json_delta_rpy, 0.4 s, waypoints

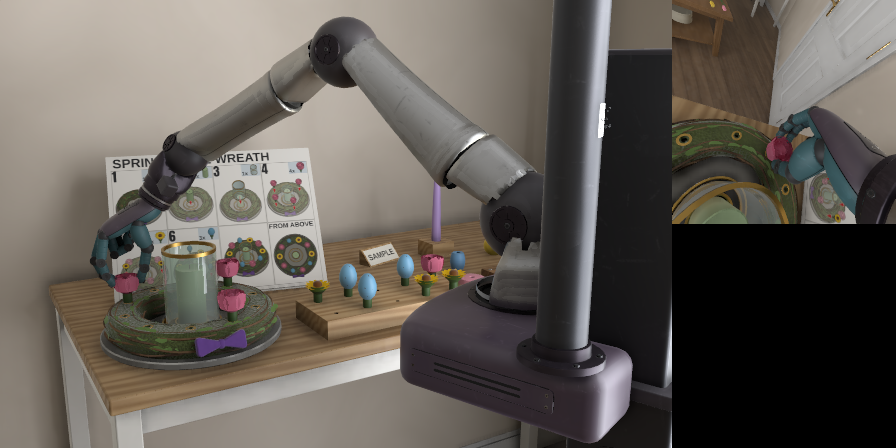R 710 170 898, 0 0 -100, 64 77 0, 32, tips 13 22 124, 25 68 125, 6 70 125, -10 43 56, -22 41 51. Base. Camera -348 844 1273, 64 -74 -23, -76 -65 -1

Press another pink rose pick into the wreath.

{"arm": {"position": {"x": -0.8, "y": -0.9, "z": -19.5}, "rotation": {"roll": -0.1, "pitch": 0.0, "yaw": 0.0}, "grip": 0.17, "thumb": {"thumb_x": 6.5, "thumb_y": 45.0, "thumb_z": -20.0}, "index": {"index_x": -4.4, "index_y": -24.1, "index_z": -8.9}, "middle": {"middle_x": -0.8, "middle_y": -21.7, "middle_z": -9.8}, "ring": {"ring_x": -0.1, "ring_y": 0.1, "ring_z": -0.4}, "little": {"little_x": 0.4, "little_y": 0.0, "little_z": 0.1}}, "base": {"forward": 0.1, "left": 0.0, "turn_left": 0.0}}
